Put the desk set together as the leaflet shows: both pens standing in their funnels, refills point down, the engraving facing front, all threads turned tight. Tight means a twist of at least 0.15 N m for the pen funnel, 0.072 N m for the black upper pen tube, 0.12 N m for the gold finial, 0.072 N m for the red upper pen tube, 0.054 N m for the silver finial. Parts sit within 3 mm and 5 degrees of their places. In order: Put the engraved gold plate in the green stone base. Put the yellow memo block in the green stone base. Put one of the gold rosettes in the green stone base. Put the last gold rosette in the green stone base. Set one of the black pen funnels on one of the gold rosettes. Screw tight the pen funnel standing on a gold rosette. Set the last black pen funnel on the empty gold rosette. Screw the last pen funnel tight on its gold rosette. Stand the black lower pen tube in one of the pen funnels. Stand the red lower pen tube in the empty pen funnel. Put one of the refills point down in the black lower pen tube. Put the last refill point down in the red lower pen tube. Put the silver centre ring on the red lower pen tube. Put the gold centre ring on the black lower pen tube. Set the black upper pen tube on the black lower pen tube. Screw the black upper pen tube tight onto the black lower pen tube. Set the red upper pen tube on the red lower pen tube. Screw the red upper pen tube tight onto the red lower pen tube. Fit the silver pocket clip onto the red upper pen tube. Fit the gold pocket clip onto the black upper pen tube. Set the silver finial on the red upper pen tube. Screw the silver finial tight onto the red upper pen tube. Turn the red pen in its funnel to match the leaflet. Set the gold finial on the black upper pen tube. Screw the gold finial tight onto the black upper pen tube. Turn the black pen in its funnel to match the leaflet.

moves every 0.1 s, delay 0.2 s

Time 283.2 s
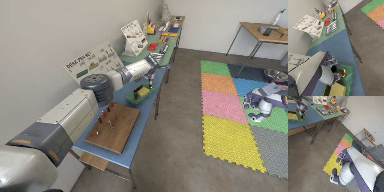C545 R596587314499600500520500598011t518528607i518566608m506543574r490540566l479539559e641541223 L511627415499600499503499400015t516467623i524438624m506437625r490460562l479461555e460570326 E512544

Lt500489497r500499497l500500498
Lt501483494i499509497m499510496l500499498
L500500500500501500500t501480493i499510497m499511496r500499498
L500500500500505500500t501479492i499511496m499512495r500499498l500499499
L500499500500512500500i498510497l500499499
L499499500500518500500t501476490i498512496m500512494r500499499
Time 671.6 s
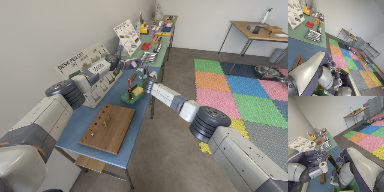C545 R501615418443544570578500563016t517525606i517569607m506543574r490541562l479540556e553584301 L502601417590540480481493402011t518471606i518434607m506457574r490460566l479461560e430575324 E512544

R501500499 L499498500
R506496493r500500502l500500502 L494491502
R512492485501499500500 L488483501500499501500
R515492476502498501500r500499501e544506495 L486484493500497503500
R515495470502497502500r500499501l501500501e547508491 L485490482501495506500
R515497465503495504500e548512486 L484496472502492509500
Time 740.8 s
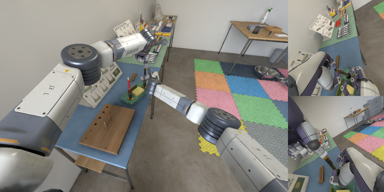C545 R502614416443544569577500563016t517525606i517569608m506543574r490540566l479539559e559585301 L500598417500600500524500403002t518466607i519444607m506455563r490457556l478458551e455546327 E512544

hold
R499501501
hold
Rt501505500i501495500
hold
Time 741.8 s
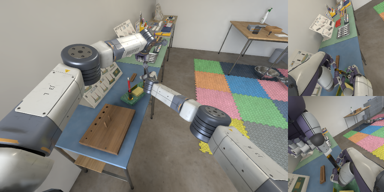C545 R501616418443544569577500563007t518530606i518561608m506543574r490540566l479539559e553584301 L500598417501600500524500403002t518466607i519444607m506455563r490457556l478458551e455546327 E512544

Rt500504500i501495500
Rt500504500i500495500
Rt500501499i500498498
Rt501504497i501495496m500500498r500500498l500500499
Rt501508495i502492494m500500497r500500497l500500497
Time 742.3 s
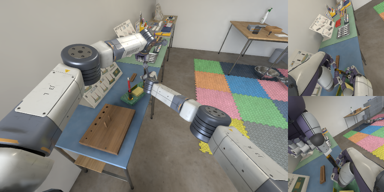C545 R501616418443544569577500563002t517533607i518557609m506543574r490540566l479539559e553584301 L500598417501600500524500403002t518466607i519444607m506455563r490457556l478458551e455546327 E512544

Rm500500497l501500497
Rt500509496i501491495m500500497r500500497
Rm500500497r500500497l501501498
Rm500500497l500500498
Rm500500497r500500497l500500498
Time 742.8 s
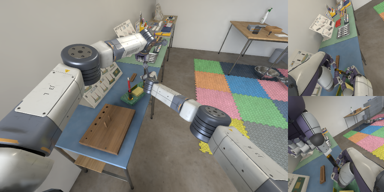C545 R501616418443544569577500563001t518534606i518557608m507543570r490540562l479539556e553584301 L500598417501600500524500403002t518466607i519444607m506455563r490457556l478458551e455546327 E512544

Ri502490495m500500497r500500497l500500498
hold
Rm500500497r500501497l500501498
hold
hold
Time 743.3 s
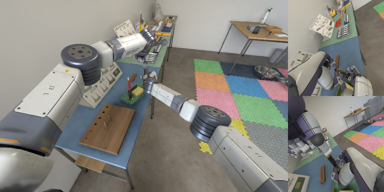C545 R501616418443544569577500563001t518534606i518557608m507543565r490540558l479540553e553584301 L500598417501600500524500403002t518466607i519444607m506455563r490457556l478458551e455546327 E512544

Rm500501499r499501499l500501499 L500502500498500501500
L500504499497500502500
L501505499497500502500
Rm500501499r500502499 L500503500
L500503500
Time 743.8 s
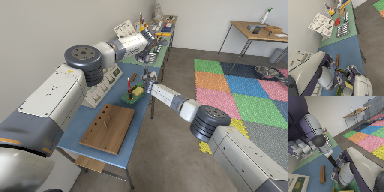C545 R501616418443544569577500563001t517534606i518556608m507544563r490541557l478541551e553584301 L500599417498600497524497403002t518466607i519444607m506455563r490457556l478458551e458547327 E512544

hold
L500502500
L500502500
hold
L500501500
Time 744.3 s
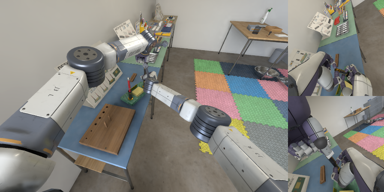C545 R501616418443544569577500563002t517534606i518556608m507545563r490543556l478541551e553584301 L500600417498600496524497403002t518466607i519444607m506455563r490457556l478458551e458548327 E512544

hold
hold
hold
hold
Rt502513492i503486491m500500501 L500501501500509500500t501491495i501509495m500500501r500500501
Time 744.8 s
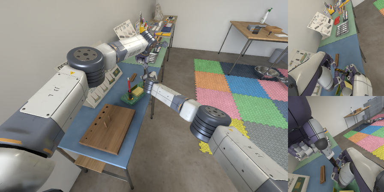C545 R501616418443544569577500563002t517534606i518556608m507545563r490543556l478541551e553584301 L500601417498600496525497403002t518466607i519444607m506455563r490457556l478458551e458548327 E512544

R500499501t502517490i504483488 L500501501500519500500t502485492i503515491l501500501
R500499501 L499501501500523499500t502482490i503516489
Rt502519489i504482488 L500501501500524499500i504518489r500499500
Rm500500499 L501501500500531499500t502481489i504518488r500499499l500500499
L501501500500538499500m500500499e484508501
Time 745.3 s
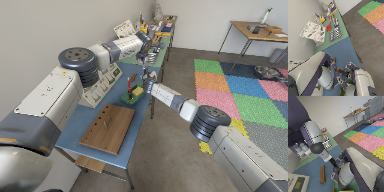C545 R501616418443544569577500563002t518534606i519556608m507545563r490543556l478541551e554584301 L500601417498600497494497400001t518466606i519444608m506455563r490457557l479458552e450549328 E512544

L500501501500539498500
L500501501499536499500
L501501501500532499500t502486493i503513492
L502501500500519499500t501496498i501504498
Lt500501500i500499500
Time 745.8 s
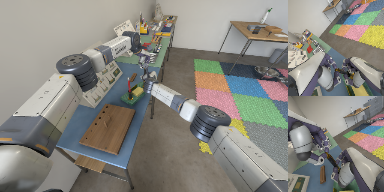C545 R501616418443544569577500563002t518534606i518556608m507545562r490543556l478541551e554584301 L501601418498600498434497425001t517466607i519444608m507455563r490457556l478458551e451555328 E512544

Lt500504501i500497500
L499501500500499500500t500506501i499493500m500500501r500500501l500500501
L500501500t500506501i499492500m500501506r500500503
L501500500500496499500t500501499i499495499m500502507r500502506l501502505
L500500500500484499500i500498500m500502507r500501503l500501503
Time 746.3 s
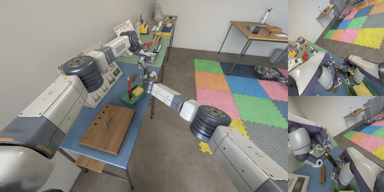C545 R501616418443544569577500563002t518534606i518556608m507545562r490543556l478541551e553584301 L501601418498600498430497429010t517471608i518438608m507456564r490457557l478458551e452555328 E512544

L499500500500471500500m500500506r500502506l501502505
L499500499500464501500i500501500r500502503l500501504e487486499
L500500499500460501500t500498500i500502500m500499503r500501505l501501505
L500499499501459501500t500495500i500505500
L500500499501458501500r500500502
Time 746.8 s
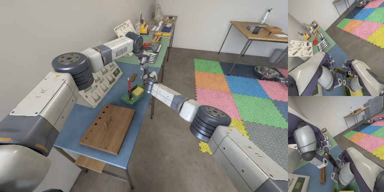C545 R501616418443544569577500563002t518534606i518556608m507545562r490543556l478541551e553584301 L501602417499600497474497403009t517470606i518436608m507457573r490460564l478461558e446551328 E512544

L500500500500458501500i501505500e539494496
L500499500500459501500t500498500i501505500
L501498499500471501500t500503500i501505500
Lt500501499i500501499
R500500501 L500501500499510500500t501493496i501507495m500500499r500500498l500500498
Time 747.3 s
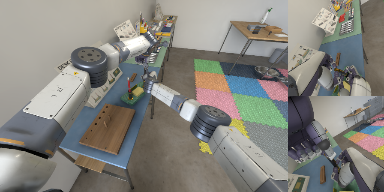C545 R501615418443544569577500563002t518534606i518556608m507545562r490543556l478541551e553584301 L500601417500600498543499410003t517467607i519442609m507457574r490460566l479461560e463549326 E512544

L500501501499529500500t502486493i502512492m500500497r500500497
L499500501500539499500t502486493i503513492l501500497
L501500500500543498500t502486493i503514491m500500497r500500497l501499497e460501504
L502500500499543498500t501485491i502516489m500500497r500500497
L502500500499542499500t501485491m500500497l501500498
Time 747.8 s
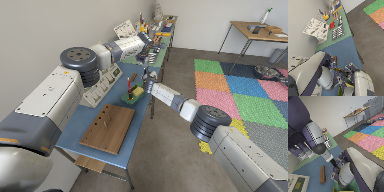C545 R501615418443544569577500563002t518534606i518556608m507545562r490543556l478541551e554584301 L501601417499600498495498400000t518465606i518443608m507457571r490460563l479461557e449549328 E512544

L501500501500539498500m500500497r500500497l500500498
L501500501500536498500m500500497l500500498
L501500501500532499500t501489494i503512493m500500498
L502500499500519499500t500497498i501504498m500500501r500500501l500500501
Lt500501500i500499500m500500502
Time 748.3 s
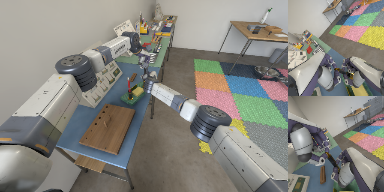C545 R501615418443544569577500563002t518534606i519556608m507545562r490543556l478541551e554584301 L501601418499600498433498426000t518465606i518443608m507456566r490460559l479460554e451555328 E512544

Lt500504501i500497500
L499501501500495500500t500505501i499495500
L499500501500482501500
L499500500500471501500t500501500i499496500m500500502r500500501l501500501e478490500
L499500499500464500500m500500504r500500502l500500502
